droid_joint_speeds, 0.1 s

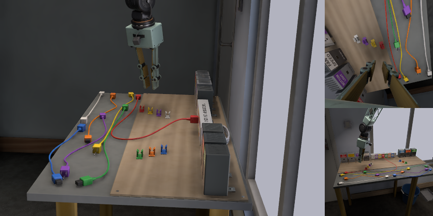R joints -48 54 90 6 23 -19, 646 712 914, 12 20 -97, -88 47 -2, 28. Torso joints 222. Base. Camera 776 -1160 1330, -4 96 -27, 100 5 3

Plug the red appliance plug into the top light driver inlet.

[-0.14, 0.08, -0.17, 0.49, 0.04, -0.96, 0.84, 0.000, 0.000, 0.000, 0.00]
